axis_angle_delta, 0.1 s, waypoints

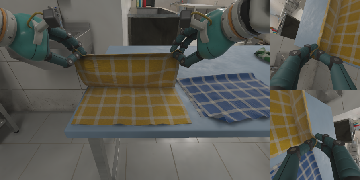R 546 -116 944, 76 31 -58, 64 -15 76, 0, tips 0 -3 146, 12 8 148, -12 5 146. L 549 154 942, 73 -42 -53, -65 -20 -73, 0, tips 0 0 144, 12 -1 147, -12 -4 147. Base. Head 0 34. Camera 197 0 1064, 83 0 -56, 0 -100 0

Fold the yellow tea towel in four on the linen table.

right position: -3.2 0.0 -3.3; rotation: -0.30 0.90 0.33 1.8; gripper: 0.0; thumb: 0.0 2.6 -1.7; index: 0.0 -2.2 -1.1; middle: 0.0 -2.0 -1.1
left position: -3.2 0.1 -3.3; rotation: 0.28 0.93 -0.25 1.1; thumb: 0.0 -2.2 -1.4; index: 0.0 2.0 -1.2; middle: 0.0 2.0 -1.1
base: 0.0 0.0 0.0
head: 0.0 -0.2
